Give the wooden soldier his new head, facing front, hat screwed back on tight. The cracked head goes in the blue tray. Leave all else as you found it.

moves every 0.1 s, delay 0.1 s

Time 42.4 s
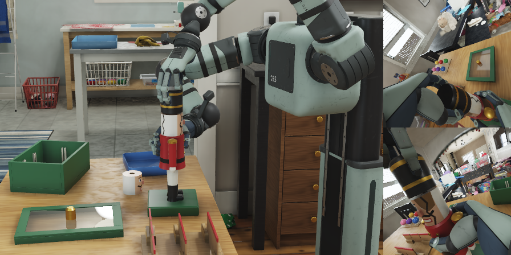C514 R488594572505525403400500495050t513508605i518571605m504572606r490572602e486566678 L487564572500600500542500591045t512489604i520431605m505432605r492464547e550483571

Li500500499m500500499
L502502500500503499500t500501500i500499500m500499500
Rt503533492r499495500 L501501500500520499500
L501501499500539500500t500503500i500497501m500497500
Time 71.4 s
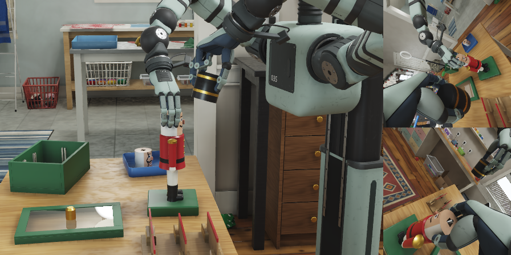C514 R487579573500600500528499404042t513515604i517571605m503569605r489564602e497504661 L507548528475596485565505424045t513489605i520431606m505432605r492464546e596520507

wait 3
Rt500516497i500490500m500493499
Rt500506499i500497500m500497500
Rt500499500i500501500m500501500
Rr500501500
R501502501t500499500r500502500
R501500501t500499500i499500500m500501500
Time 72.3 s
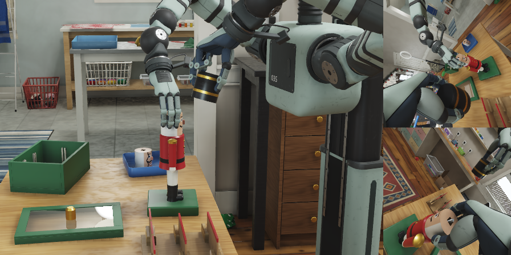C514 R487579574500600500528500404046t513514604i518573605m503571605r489564602e497505661 L507548528475596485565505424045t513489605i520431606m505432605r492464546e596520507

R502496501t500497500i500502500m500503500r500504500
R502489501t500491500i500506500m500507500r500509500
R502482501t500488500i500510500m501509500r500512500
R501476502500501499500i500506500m501506500
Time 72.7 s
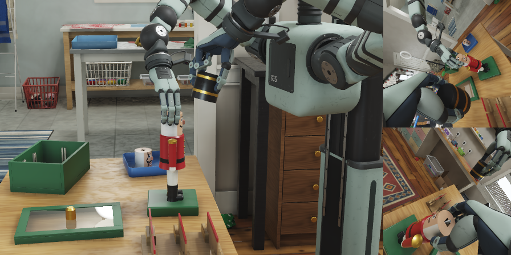C514 R487576574500600500528499404055t513508604i517577605m503575605r489571602e498504661 L506548528475596485565505424045t513489605i520431606m505432605r492464546e596520507

R501474503498504497500t500497500i500499500m500499500r500502500
R500476505495509493500t500497500i500499500m500501500r500502500
R499481509492514489500t500495500i500503500m500503500r500505500e490507528
R498487513489519485500i500504500m500504500e485514537 Lt500479496m501510498
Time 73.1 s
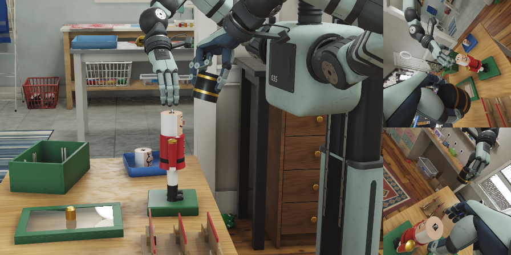C514 R487565575507600494518493402065t513501604i517580605m503578605r489577602e499500666 L507548528475596485565505424045t513489605i520431606m505432605r492464546e596520507

R498492515487523481500i500501500e484519543
R499494516486525480500 L500500503500498500500
R499496516486526480500i500498500 L500501505501495500500
R500498516485526479500 L499501507502491500500
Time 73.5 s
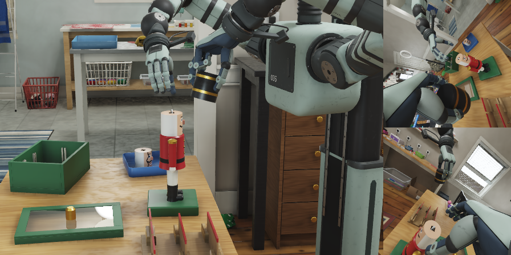C514 R486561579525593472484476404073t513497604i517583605m503582605r489582602e494507684 L506548528475596485566505425045t512489605i520431606m506431605r492464546e596520507

R500502515485525479500 L497502510502487501500
R500511515485525480500 L494503514503482501500
R501521515486525480500 L493503517504478500500
R501529515486525480500 L492503519505474500500
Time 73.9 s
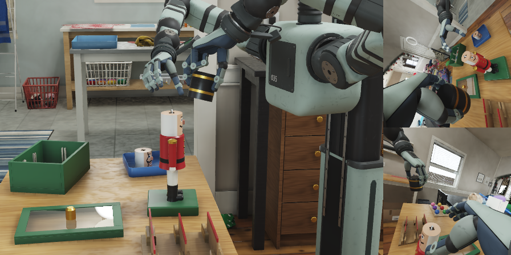C514 R486563586534570437436468430072t513497604i517582605m503582605r489582602e492518701 L504549534478596483582508443045t512489605i520431606m506431605r492464546e596519507

R501535514485525480500 L491504521505472501500
R501537513485526480500 L490504522506471501500
R501536513486526480500 L490504522506470500500e470468518
R502534512487523482500 L491504521506470500500
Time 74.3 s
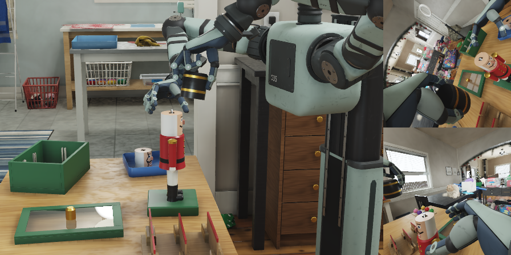C514 R486576591522544413408481467072t513497604i517582605m503582605r489582602e490537707 L500550543486598483598511482045t512489605i520431606m506431605r492464546e590510511

R502530511488520484500 L490503521506470501500
R502522508492515488500e503545492 L491503521506470501500t502479496
R502514504495510493500 L491503521505470501500e463465546
R502506501497504497500 L491504521505470500500e466467553
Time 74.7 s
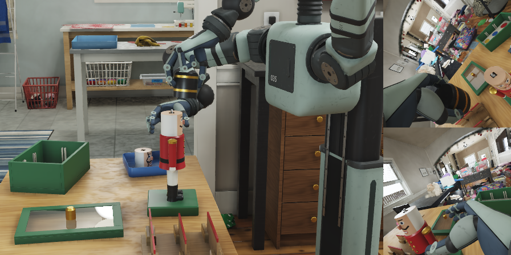C514 R486587596505528404400498495072t513497604i517582605m503582605r489582602e490560706 L495552553492599487596511527045t512489605i520431606m506431605r492464546e575495524

L491503521506470500500e470471558
L491503521506470501500e473477559
L491503520505471501500e475486557
L492503518505473501500e478492553
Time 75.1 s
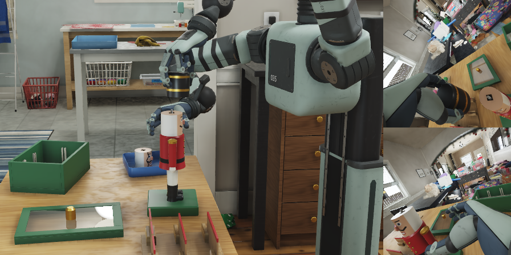C514 R486587596503526404400500497072t513497604i517582605m503582605r489582602e490563705 L491553563497600492574507567045t512489605i520431606m506431605r492464546e563482548

L493503516505475501500e482496548
L495503513504480501500t503479496i498511499e486500540
L496502510503485500500e487503529
L498501507502490500500
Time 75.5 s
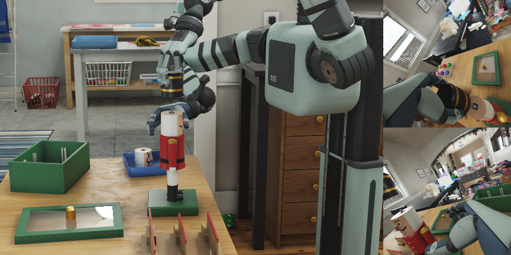C514 R486587596503526404400500496072t513497604i517582605m503582605r489582602e490564705 L488554569499600498550503587045t512489605i520431606m506431605r492464546e556480568

L500502504501493500500
L501502501
hold
hold
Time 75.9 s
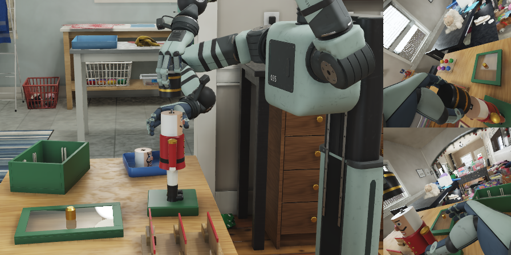C514 R486587596503526404400500496072t513497604i517582605m503582605r489582602e490564705 L486554572499600499540501592045t513489605i519431606m506431605r492464546e553481573

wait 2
R503501499 L502500499
R504502498 L502500498
hold
R502501499
hold
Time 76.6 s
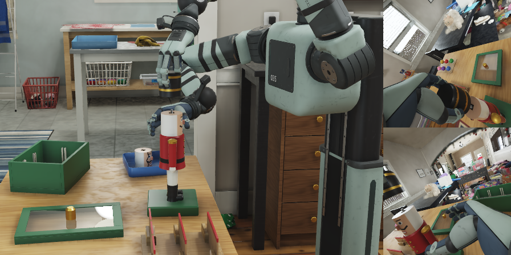C514 R486587595503526404400500496072t513497604i517582605m503582605r489582602e490564704 L487554571499600499540501592045t513489605i519431606m506431605r492464546e554481573

hold
R503502495t500503500i500499500r500499500 Lt501471492i498516497m500514496
R504504489t500507501i500496501m500498500 L502502500t501469491i498517497m500515496
R505506480t500501500i500499500m500499500 L502505499501500500500t501468491
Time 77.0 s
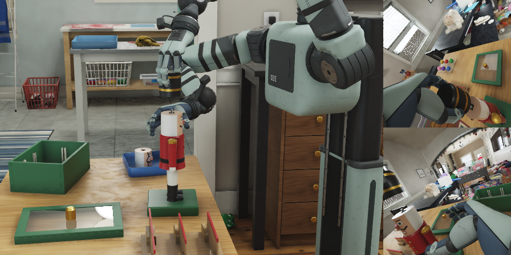C514 R486588595503526404400500496072t513497604i517581605m503582605r489582602e490564703 L487554571499600499540501592045t513489605i519431606m506431605r492464546e554481573

R506508473499499500500i500499500m500499500r500499500 L502506499
R506510468t500498500m500499500r500499500 L503507500
R506510468500499500500t500499500 L503508501
R506508471 L503508501501500500500
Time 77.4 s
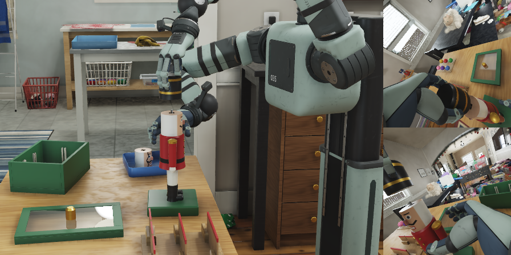C514 R487591584504525403400500495068t513499605i517579606m503581605r489581602e488568692 L487556572499600500540500592045t512489604i519431605m506432605r492464546e553481572

R504506477t500501500i500499500m500499500r500499500 L503508501
R504505484t500504500i500496500m500495500r500495500 L503507501
R503504490t500508500i500492500m500492500r500492500 L503506501
R502503495t500510500i500490500m500489500r500490500e501503499 L503504500
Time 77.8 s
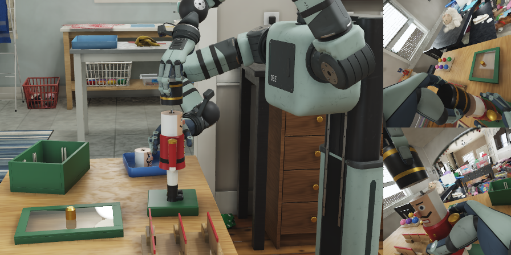C514 R488593573505526403400500495066t513500605i517578606m503579605r489579602e487570681 L487559572499600501540499592045t512489604i519431605m506432605r492464546e552482572

Rt500510500i500489500m500489500r500489500e501502502 L502503500
R503501500t500500499i501500500m500500499r500495500
Rt500512499i500495500m500498499r500498500
Rt501526497i500489499m500496499r500498500 L503501499501500501500
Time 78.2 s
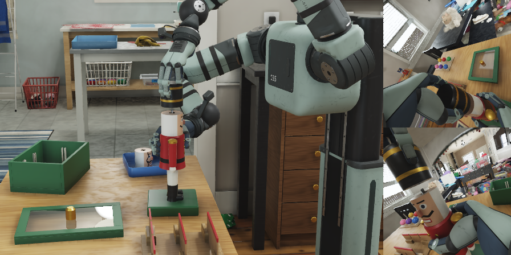C514 R488594572505526403400500495053t513505605i518571606m503571606r489571602e487571681 L487560572499600501540499592045t512489604i519431605m506432605r492464546e551482572

Rt502531495i499484498m500492499r500496500
Rm500491499
Rt502531493i499480497m500487498 L501500500
hold
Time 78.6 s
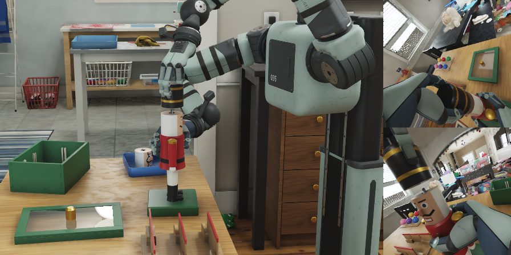C514 R488594572505526404400500495051t513509605i517572605m503573605r489573602e487571680 L488561572499600502540499592045t512489604i519431605m506432605r492464546e551482571

hold
Lt504468491i499517497
hold
Lt504470492i499516498
L502501499t503472493i498514498m500513497
L502502499499500500500t502474494m500512497
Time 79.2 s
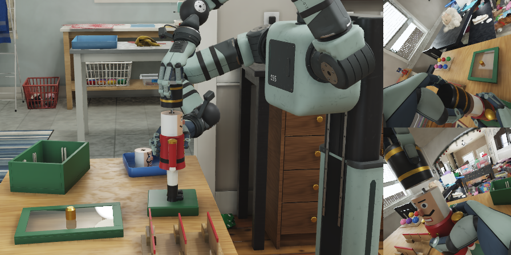C514 R488594572505526404400500495050t513509605i517571605m503572605r489572602e487571680 L487560572499600502540499592045t513489605i520431605m506432605r492464546e551482571

L501503499499500499500t502476494i498513498
L501504500t501477495m500511498
L502504500i499512498
L502505499t501477495m500510498
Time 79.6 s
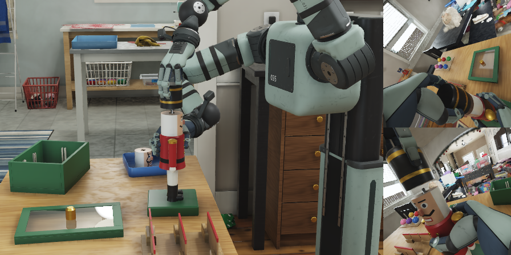C514 R488594572505526404400500495050t513509605i517571605m503572605r489572602e487571680 L487561572499600501540499592045t513489604i520431605m506432605r492464546e550483572

L502505499t501478496i499511499
L502505499
L502504500
hold
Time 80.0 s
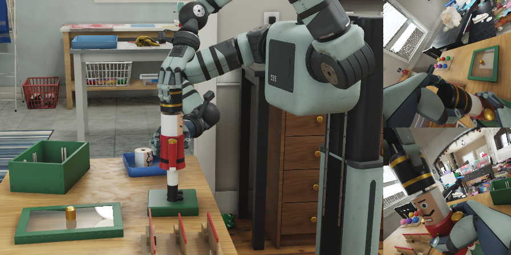C514 R488594572505526404400500495050t513509605i517571605m503572605r489572602e487571680 L487563572500600501540499592045t513489604i520431605m506431605r492464546e550483571

hold
hold
L501501499499511500500
L501501499499525499500
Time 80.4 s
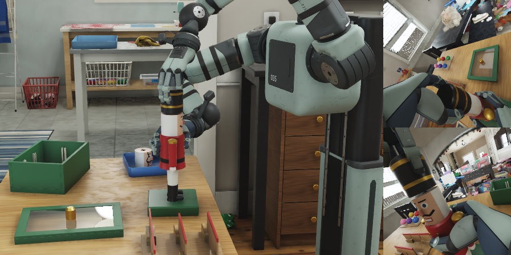C514 R488594572505526404400500495050t513509605i517571605m503572605r489572602e487571681 L487564572500600501542500591045t512489604i520432605m506432605r492464546e549483572

L501501499500540499500
L501501499501551499500
L502501499501555500500t503478496e527508439
L502501500501556500500m500509498
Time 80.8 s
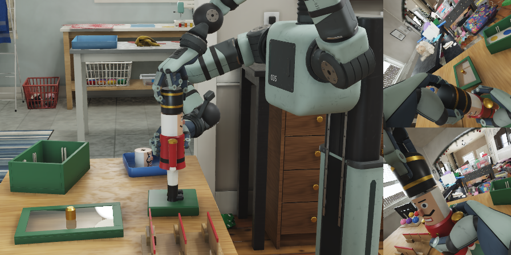C514 R489594572505526404400499495050t513509605i517571605m503572605r489572602e487571681 L487564572501600500588499548045t512490604i520432605m506432605r492464546e558481557

L501501500501557500500
L501501500500557500500
L501501500500557500500
L501501501500557499500
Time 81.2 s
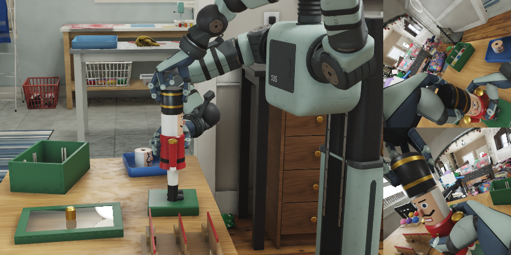C514 R489594572505526404400500495050t513509605i517571605m503572605r489572602e487571681 L487564572500600500597500477045t513490604i520432605m505432605r492464546e567490532

L501501500501557500500
L501501500501557500500
L501501500500557500500
L501501500500557500500
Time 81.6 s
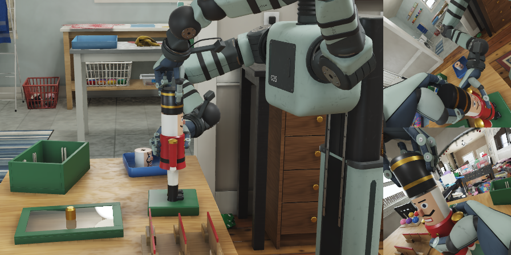C514 R489594572505526404400500495050t513508605i517571605m503572605r489572602e487571681 L487564572500600500536500407045t514490604i520432605m505432605r492464546e562497527

L501501500500557499500
L501501499500557499500
L502501499500556500500
L502501499500554500500
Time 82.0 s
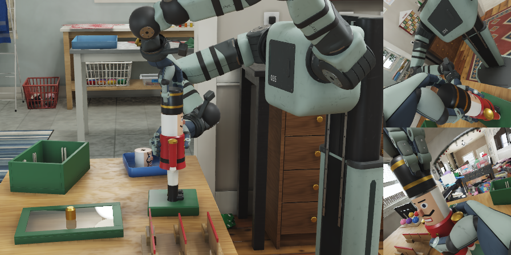C514 R488594572505526404400500495050t513508605i517571605m503572605r489572602e487571681 L487564572500600500453500412045t514489604i520431606m505431605r492464546e546498540

L502501499499544500500
L502501499499532500500t500484498i499509499m500508499
Rt501531493r501495499 L502501499500517499500t500495500i500503500m500503500
Lt501500500i500499500m501500500
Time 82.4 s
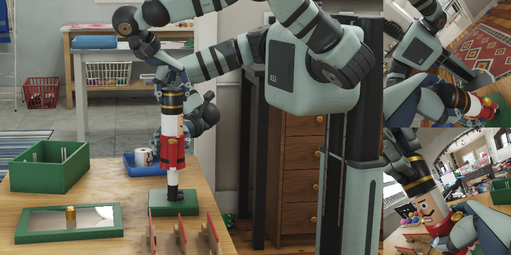C514 R488594572505526403400500495050t513508605i517571605m503572605r489572602e487571680 L487564572500600500412500453046t514489604i520430605m505431605r492464546e536499556

L502501499499500500500t501501500m500500499
L502501499499496501500t501501500m500500499
L502501500500480501500t500501500i500499500m500499500
L502501500500461501500t500503500i500497500m500498500
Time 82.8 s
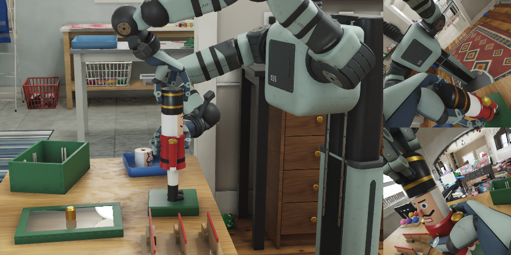C514 R489594572505526403400500495050t513508605i517571605m503572605r490572602e487571680 L487564572500600500413500450049t514490605i520429606m505429605r492464546e535499557

L502501499500449500500t500503500m500497500
L502501499500443500500m500498500
L502500500500441501500t500502500i500501500m500500501r500501504e536502456
L502500500499442501500t499501500m500501500r500501505
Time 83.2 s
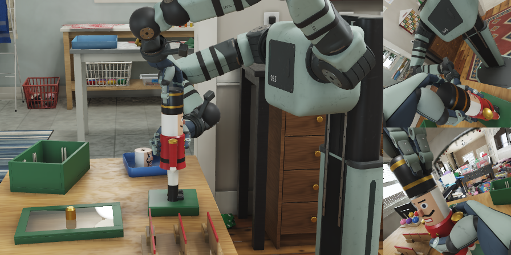C514 R489594572505526404400500495050t513508605i517571605m503571605r490572602e487571681 L487564572500600500474500403055t514493605i520426606m505426605r492464546e546498541

L502500500499442500500i500502500r500501506
L502500501500441501500r500501505
L501501500500440501500r500501504
L501501500500441501500e516490502
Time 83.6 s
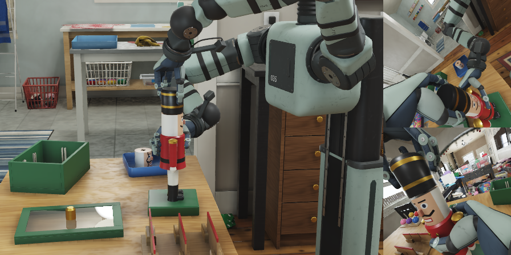C514 R489594572505526404400500495050t513508605i517571605m503571605r490572602e487571681 L487564572501600499549499413054t513494605i520428606m505428605r492465553e563498526

L501501500499441501500
L501500500499441501500r500500501
L501500500499441501500
L500500500499440501500e474475560
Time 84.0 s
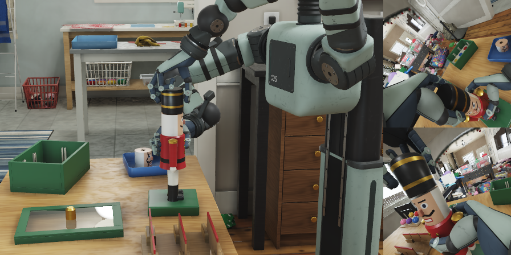C514 R489594572505526404400500495050t513508605i517571605m503571605r490572602e487571681 L488564572501600500600499494054t513494605i520428606m505428605r492466555e567490533

L500501500499440501500
L500501500500441501500
L501501500500445501500
L502501500500453501500
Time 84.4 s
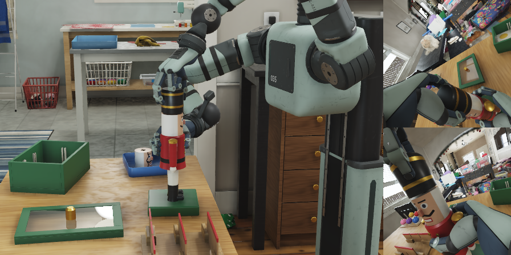C514 R489594572505526403400500495050t513508605i517571605m503571605r490572602e487571681 L487564572500600500575500566054t513494605i520428606m505427605r492466555e556482559

L502501500500472500500
L502501500500490500500
hold
hold
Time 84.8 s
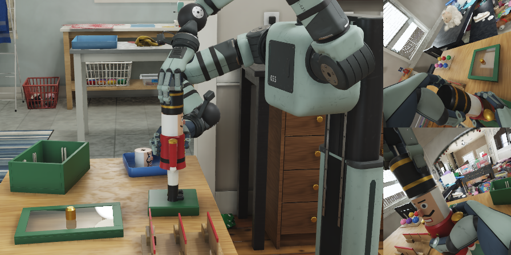C514 R489594572505526403400500495050t513508605i517570605m503571605r490572602e487571680 L487564572500600500538500592054t513494605i520428606m505427605r492466556e549484572

L502501500500501500500t500499500i500501500m500502500
L503500500500502500500t500495500i500505500m500505500
Lt500492500i500508500m500508500
Lt500491500i500504500m500505500
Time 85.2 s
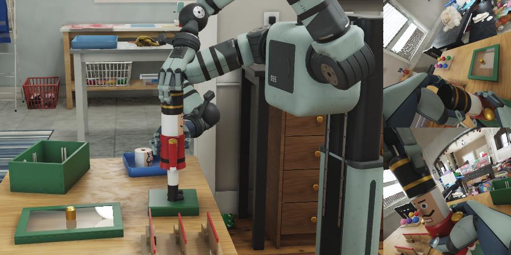C514 R489594572505526403400500495050t513508605i517570605m503571605r490572602e487571681 L488564573500600500540500592050t513492605i520430606m505430605r492466556e549484572

Lt500498500i500501500m500501500
L502501500500502500500t500490499i499504499m500504499r500500498
L502501500500512500500t501483497i499509499m500508498
L502501499500524500500t501480497i499510499m500510498r500500497
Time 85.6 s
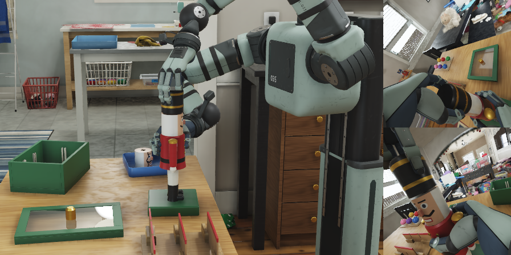C514 R489594572505526403400500495050t513508605i517570605m503571605r490572602e487571681 L488564573500600500543500590047t513490605i520430605m505431605r492466555e549484572

L502501499500539500500t501480497i499512499m500512498
L502501499501551499500r500500498
L502501499501555499500r500500498
L502501499501556500500t500479496r500500498
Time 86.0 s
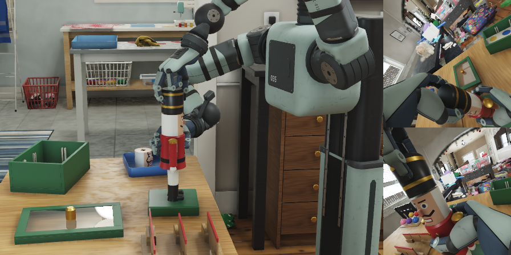C514 R489594572505526404400500495050t513508605i517570605m503571605r490572602e487571681 L488564572501600500588499547045t513489605i520431605m505432605r492466552e558481557

L501501500501557500500
L501501500501557499500r500500498
L501501500500557499500
L501501500500557500500
